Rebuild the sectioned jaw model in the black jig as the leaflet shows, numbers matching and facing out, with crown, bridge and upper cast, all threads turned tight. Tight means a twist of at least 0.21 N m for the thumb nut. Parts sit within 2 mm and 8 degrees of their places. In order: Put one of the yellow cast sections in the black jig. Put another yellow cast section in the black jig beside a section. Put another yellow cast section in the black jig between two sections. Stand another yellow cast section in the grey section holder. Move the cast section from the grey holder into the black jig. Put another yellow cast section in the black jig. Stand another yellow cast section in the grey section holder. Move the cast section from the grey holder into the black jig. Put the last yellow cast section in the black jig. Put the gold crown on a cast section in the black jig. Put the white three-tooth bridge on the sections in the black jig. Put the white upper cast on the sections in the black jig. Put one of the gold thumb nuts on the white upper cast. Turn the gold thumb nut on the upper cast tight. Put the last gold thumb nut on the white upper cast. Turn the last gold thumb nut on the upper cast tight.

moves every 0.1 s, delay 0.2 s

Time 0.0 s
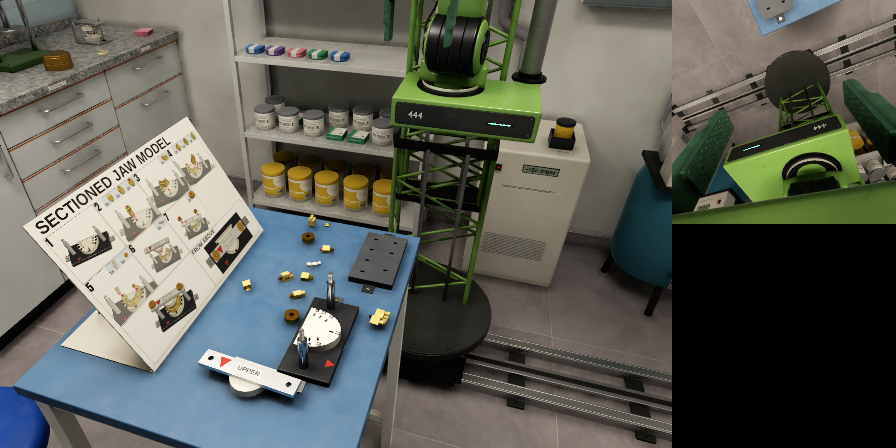C534 R537558486500600500409500542104e569405552

hold
R499503494500502501500
R498508483499505502500
R497515471498508503500
R495519463498511504500
R494522457497513505500
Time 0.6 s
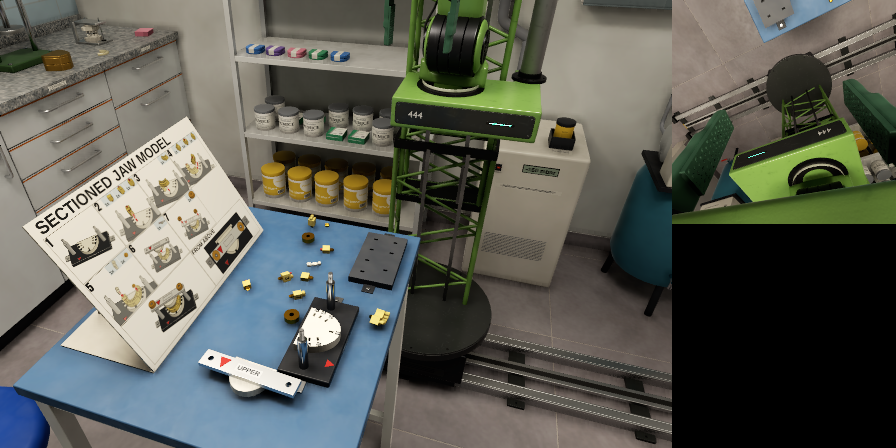C534 R536560481498600500412498547104e567406548

R494524453497514506500
R494525452497514506500
R494525451496514506500
R494524451496515506500
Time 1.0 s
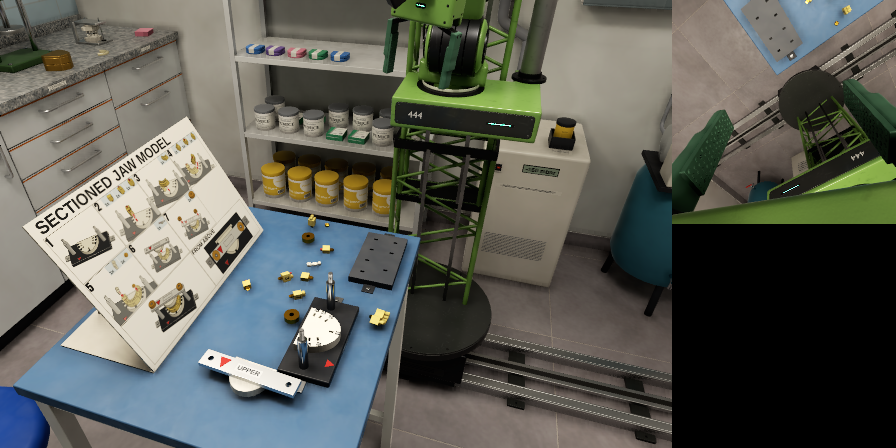C534 R534570462490599498423494563104e561409526

R494524451496515506500
R494525451496514506500
R493525451496514506500
R493524452496515506500
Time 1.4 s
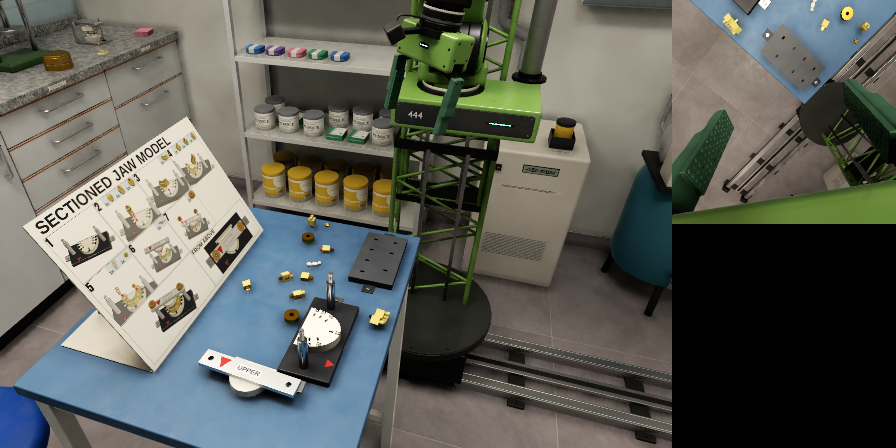C534 R531581441481598496439491579104e558416501

R493524452497515506500
R493524452497515506500
R493524451496514506500
R494524452496514506500
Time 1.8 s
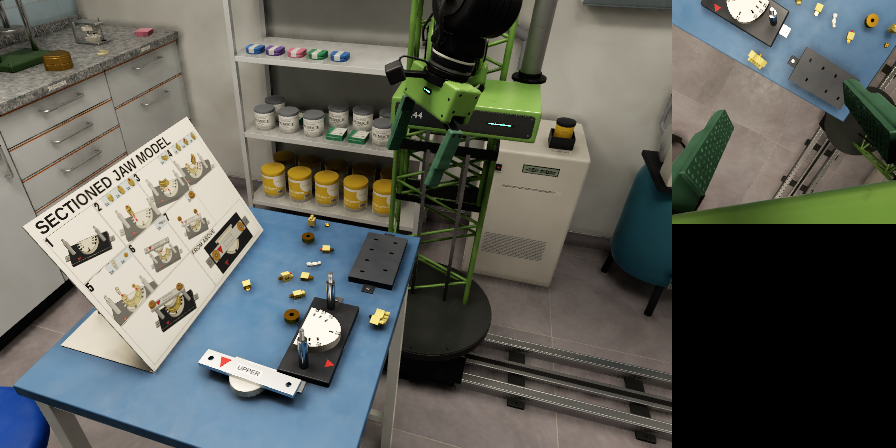C534 R529591421472596498459490591104e557427478

R493524452496515506500
R493524452497515506500
R493524452497514507500
R494524452496514507500
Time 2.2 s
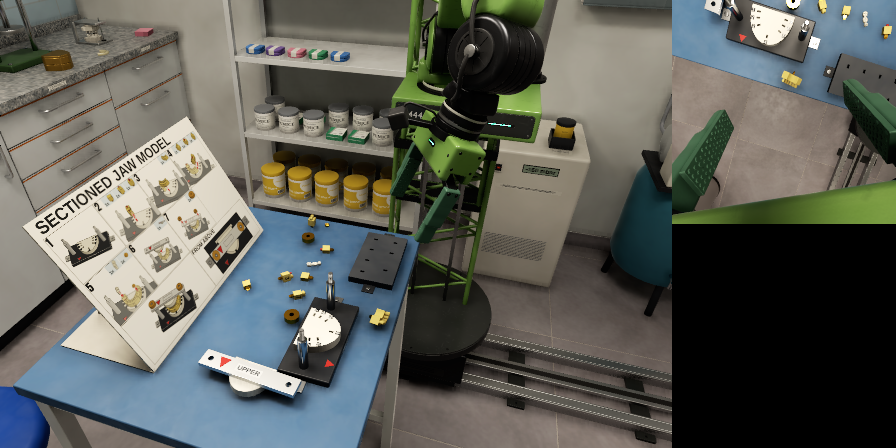C534 R526602400464593500480492598104e557440458

R494524453496514506500
R494523455497514506500
R494522457497513506500
R495519463497511505500
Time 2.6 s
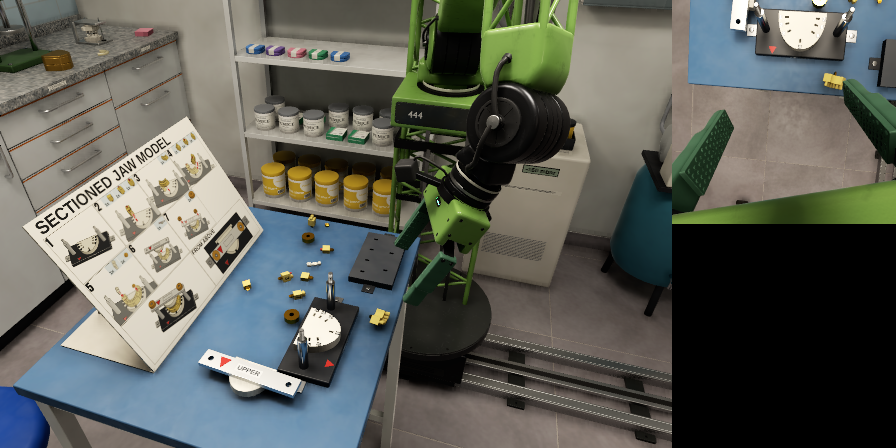C534 R523612380456590505502496600104e558455440

R496514471497509504500
R498509482498506502500
R499504492499502501500
hold
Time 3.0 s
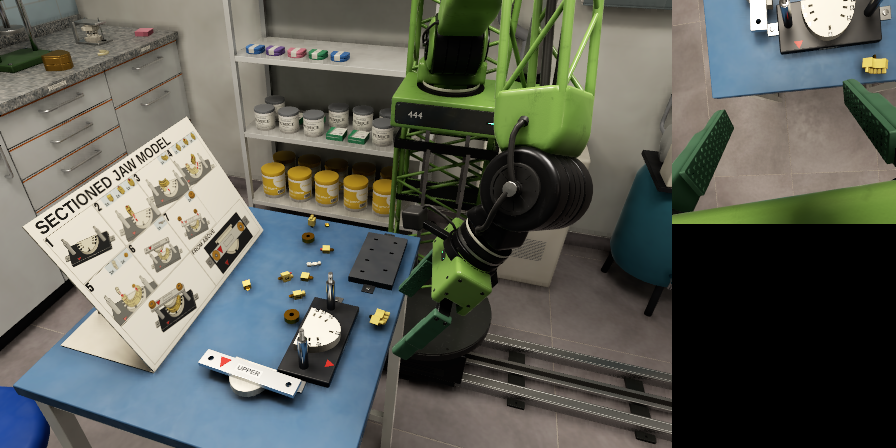C534 R521620366451587509519500598104e559469427

hold
hold
B500499501
B500495503
B500489505
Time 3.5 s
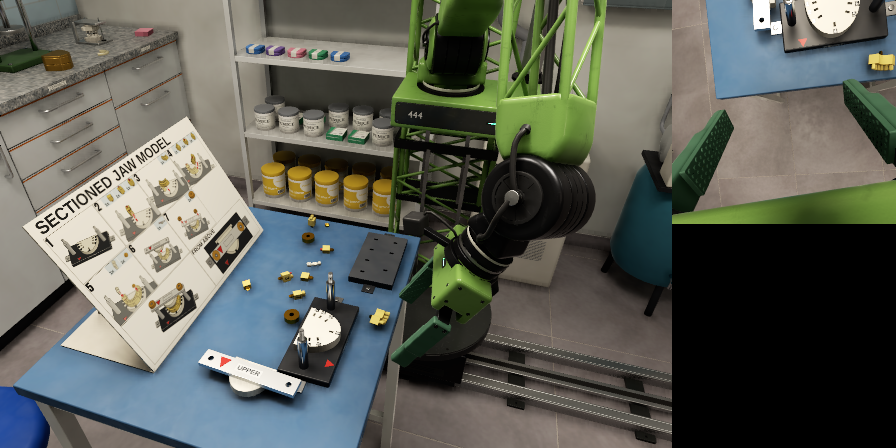C534 R521620365451587509519500598104e559471425

B500483508
B500477511
B500472514
B499467516
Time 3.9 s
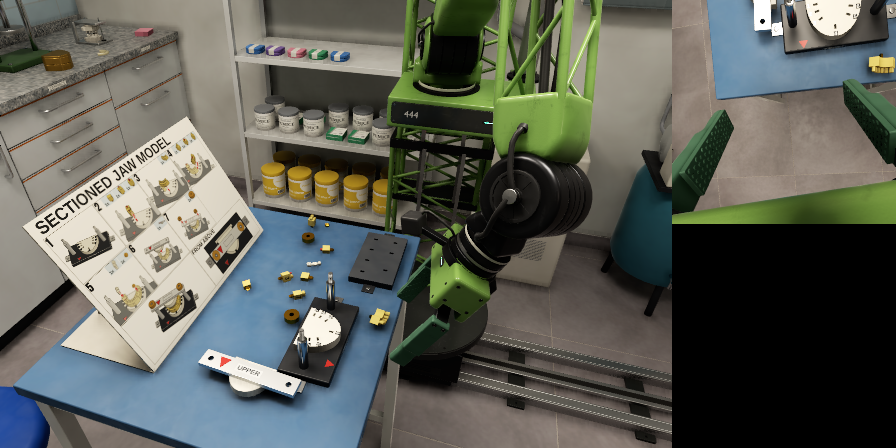C534 R520620365451587509518500598104e557471427

B498462518
B498457521
B498453523
R500500500 B497448525
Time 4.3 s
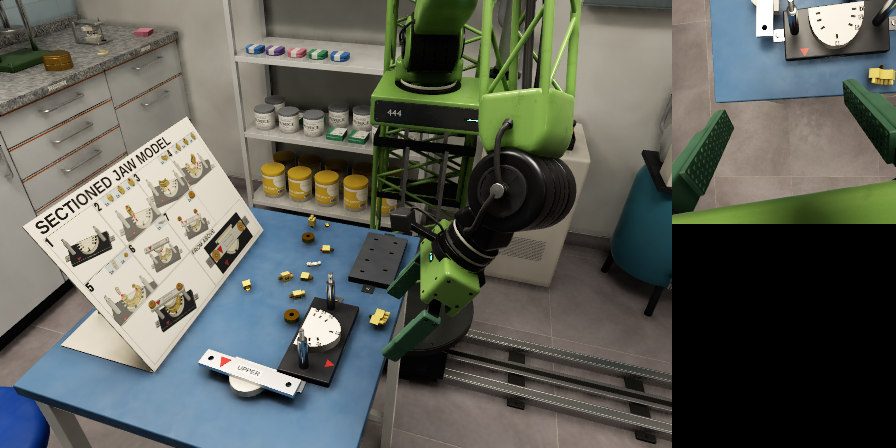C534 R517620367450587506513500599104e551471430

B495444527
B493441529
B491438530
B490434531
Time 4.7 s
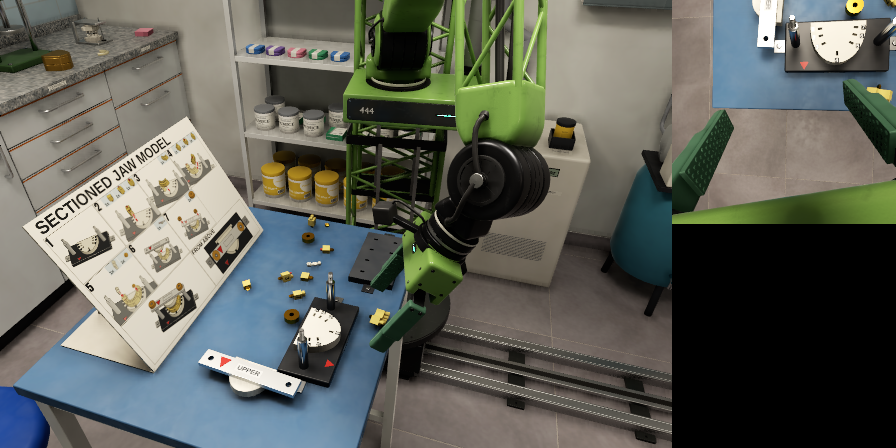C534 R512620371450587503506500600104e542471437

B488432532
B486430534
B484429535
B481428535
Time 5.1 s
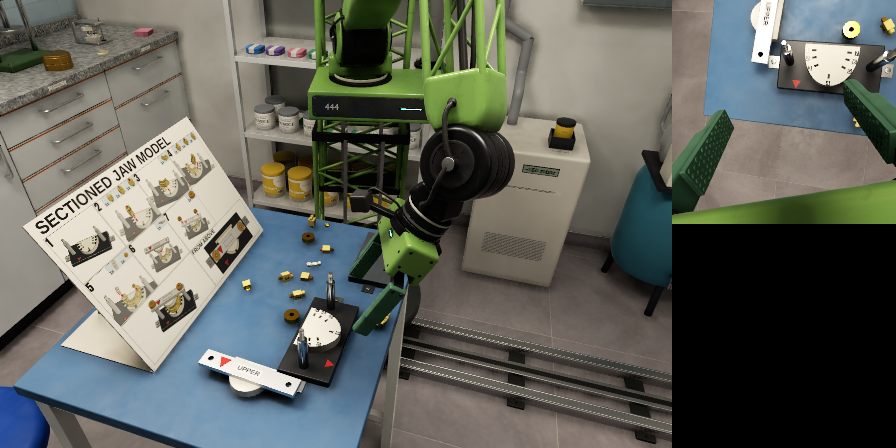C534 R505620378450587498496500600104e529471446

B479428534
B478429535
B476430535
B475431535
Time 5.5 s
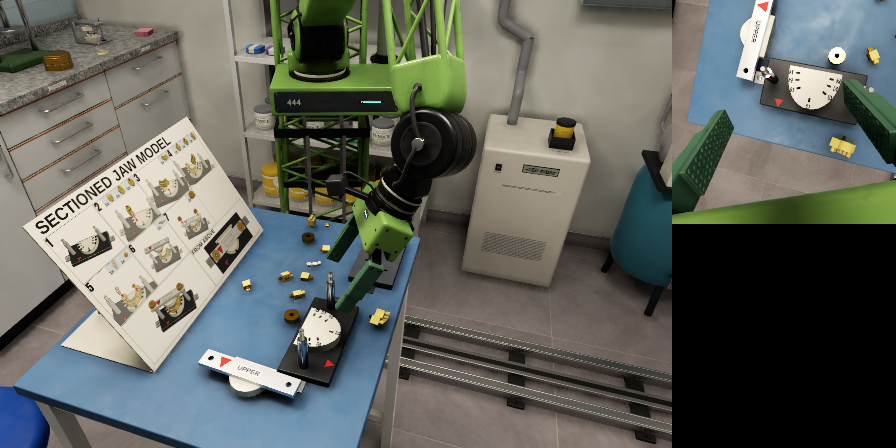C534 R498620389451587493486500599104e514471458

B473433534
B472435533
B472438532
B471442531
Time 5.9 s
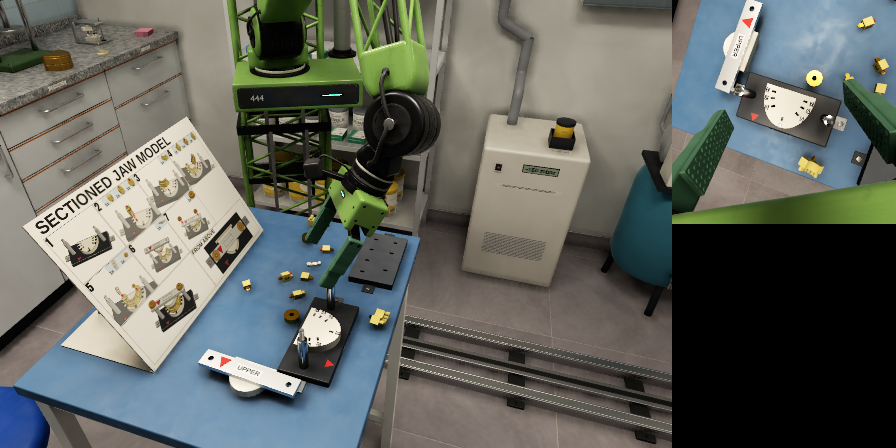C534 R490620401452587488476500597104e499471472

B471445529
B472449528
B472453526
B474457524
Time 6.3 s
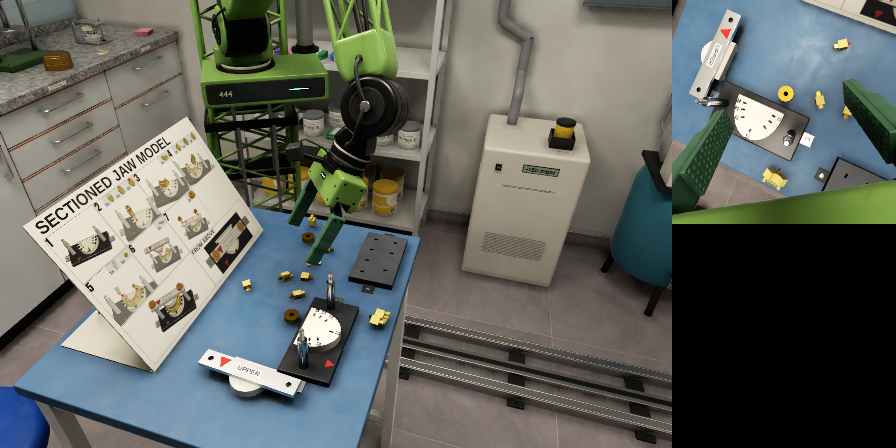C534 R483620414453587483467500594104e485471486

B476461522
B478466520
B480471518
B482476515
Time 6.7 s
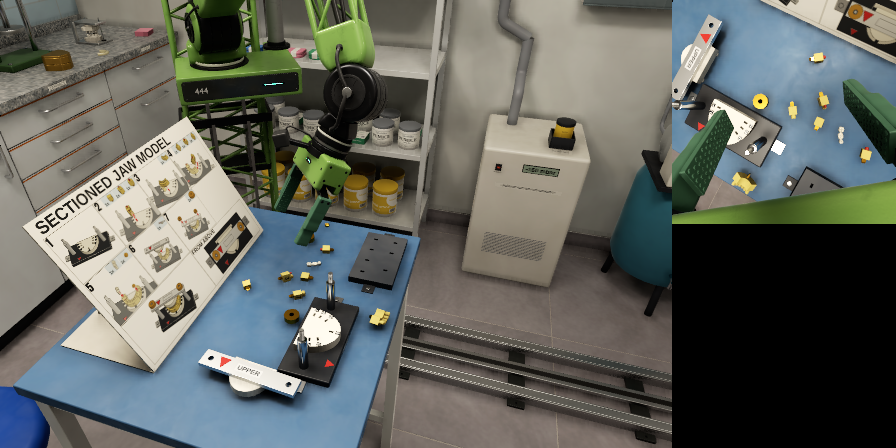C534 R477620425454587480460500592104e474471497

B485480512
B488484509
B491488507
B495493504
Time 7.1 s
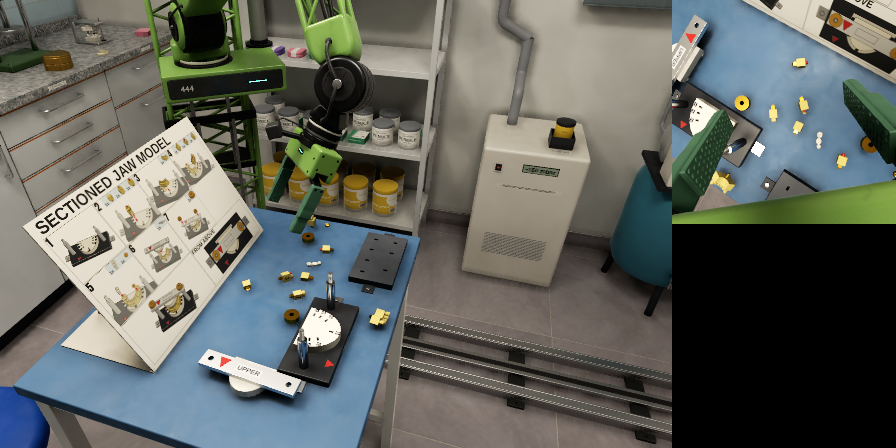C534 R474620433455587478456500590104e468471505

hold
hold
hold
hold
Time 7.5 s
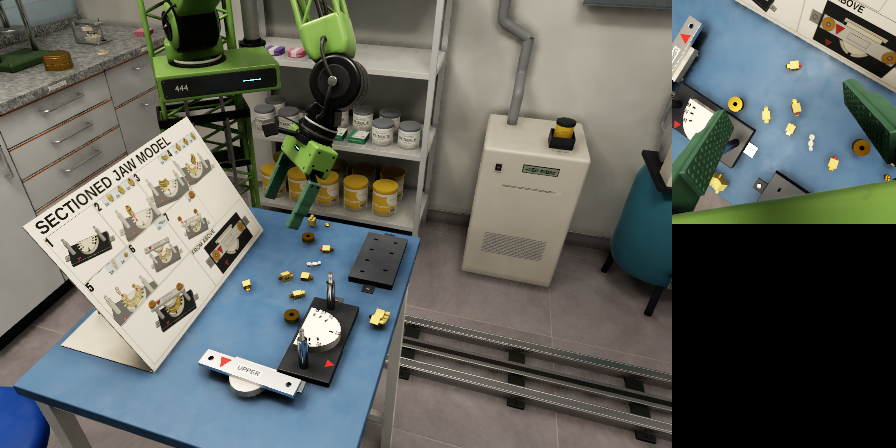C534 R473620436456587477455500589104e465471507

R500502500500500500488
R500511500
R500522501500500500463
R501536501
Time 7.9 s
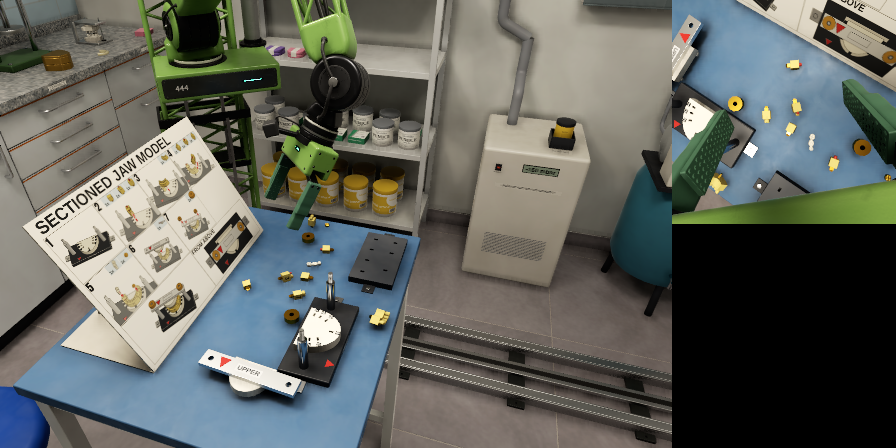C534 R473621436456587477455500589099e465471507

R502546502500500500461
R501552502
R501550502500499500472
R501540502
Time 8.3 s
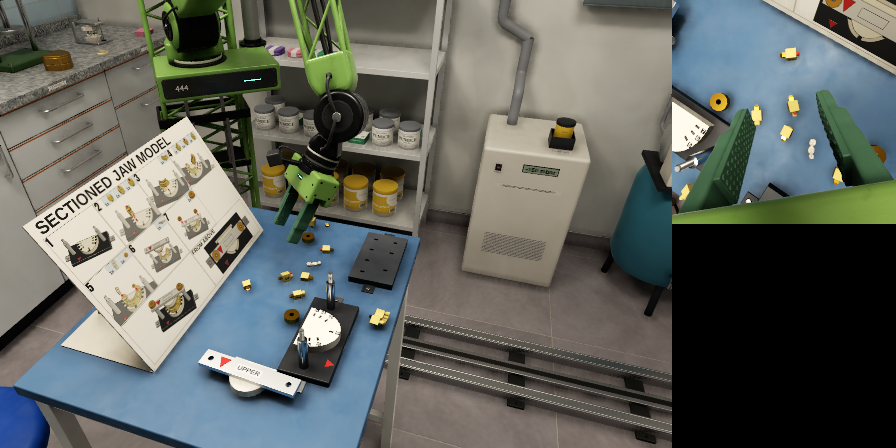C534 R473637436455587477455500589050e469481501

R501529501
R500514500
R500505500
hold
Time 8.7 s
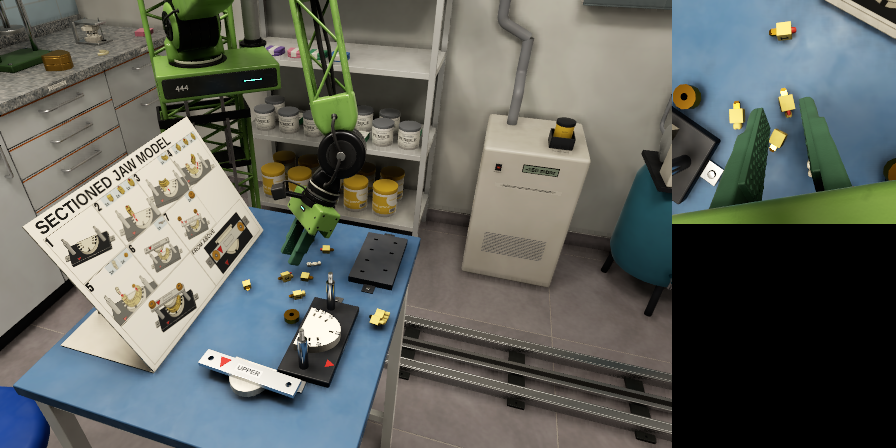C534 R474653437455587477454500589028e474494495

hold
R498507498
R496513497
R497517497
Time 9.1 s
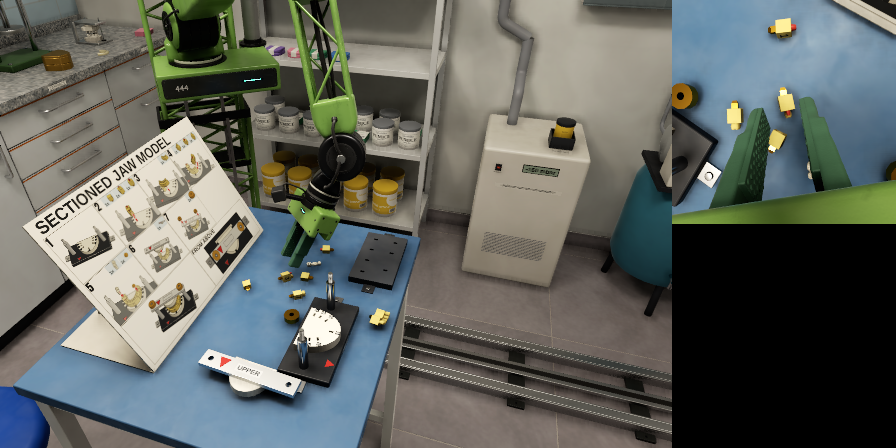C534 R474654437456587477454500589028e474495494

R498516498
R499514499
R499512499500500500490
R499508500
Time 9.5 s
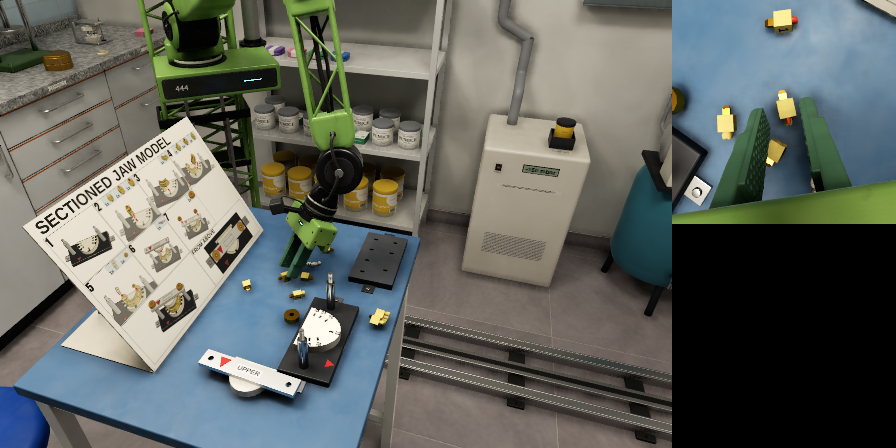C534 R472660436456587477454500589028e475500491

R499505500
hold
R499500500
R499500500500500500482
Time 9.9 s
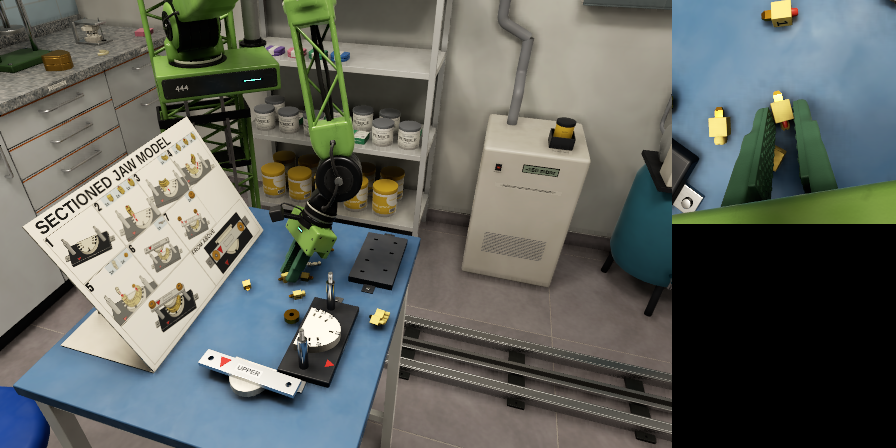C534 R472664435456587477454500589018e475503490

hold
hold
hold
hold
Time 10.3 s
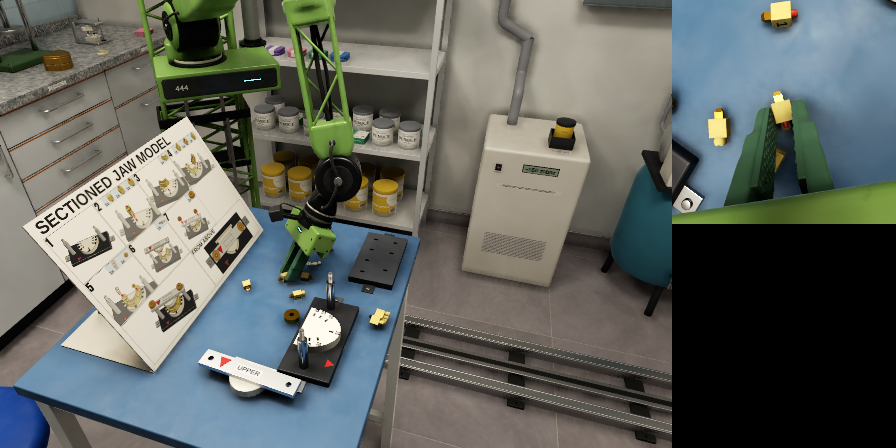C534 R472663435456587477454500589015e475503490

hold
R500491500
R500481500
R502476498502501496500
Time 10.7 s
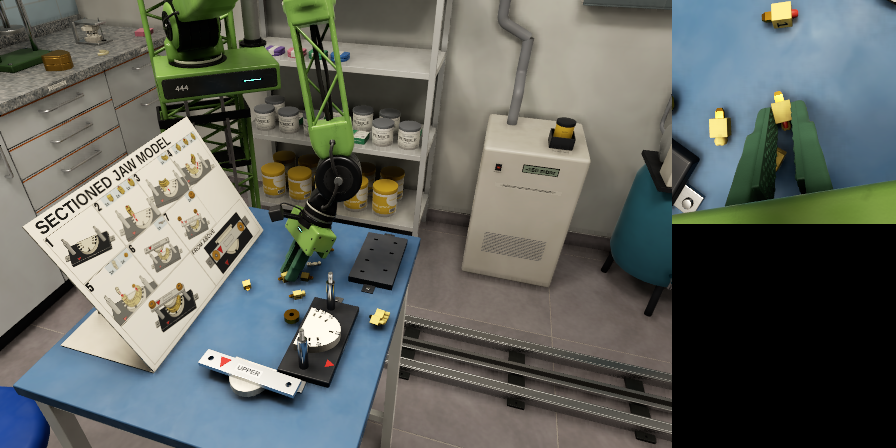C534 R472663435456587477454500589014e475503490

R504478494503501492500
R505481491505502487500
R507483491507502484500
R508485489507501483500
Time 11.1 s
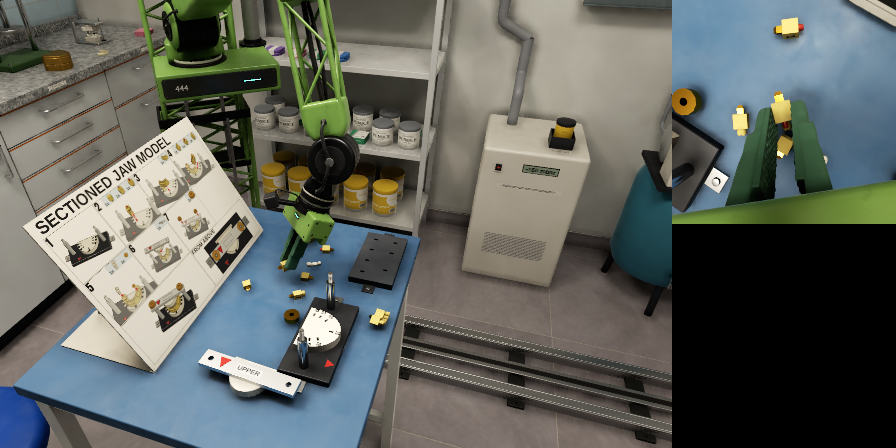C534 R473654434462590480455501589014e471495492

R508486488506501484500
R508487486506502484500
R508489484507502484500
R509492483507501484500
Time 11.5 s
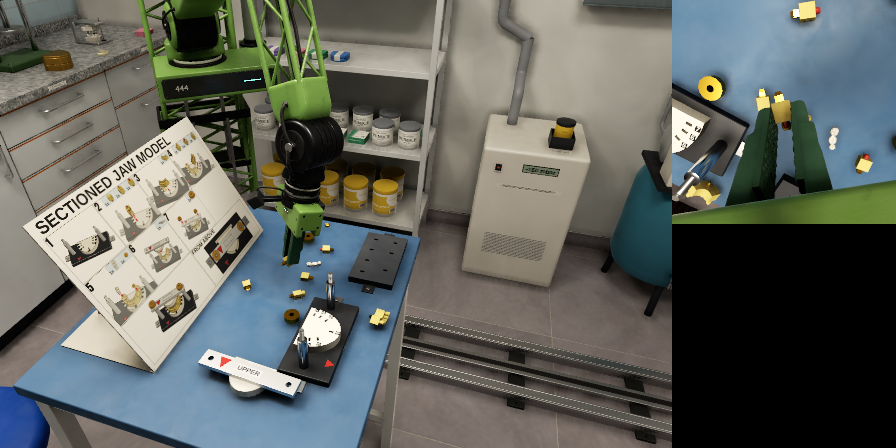C534 R476647429484598490458502591014e460488491

R510494484506501484500
R509495484506502484500
R509497482507502483500
R510497480507502482500
